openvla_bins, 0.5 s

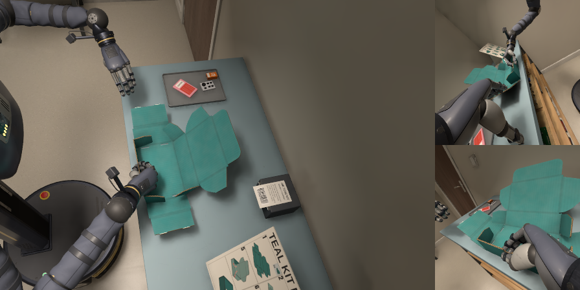R -261 70 1031, -43 -31 85, 89 -33 33, 0, tips 15 40 123, 20 52 124, 4 52 125, -12 51 119, -27 51 109. L -354 -220 1116, 6 66 75, -49 -63 60, 96, tips 15 12 123, 21 -106 124, 4 -106 125, -12 -107 122, -28 -102 104. Camera 1873, 14 -49 -86

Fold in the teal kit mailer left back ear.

129 128 128 128 127 127 0 128 128 128 128 128 128 128 128 128 127 129 128 128 128 128 128 128 128 128 128 128 255 128 128 128 128 128 128 128 128 128 128 128 128 128 128 128
